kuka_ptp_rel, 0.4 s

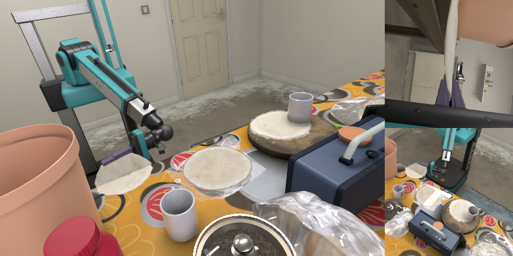R joints -25 59 76 -82 -101 34, 564 -49 756, 20 -98 -2, -2 -2 100, 2. Torso joints 552. Camera 1330 -21 1246, -79 35 -50, 47 87 -12

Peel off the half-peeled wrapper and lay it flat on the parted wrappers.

PTP_REL {A1 0.01, A2 1.95, A3 -11.5, A4 0.74, A5 0.66, A6 -10.74}
GRIP(1.0)
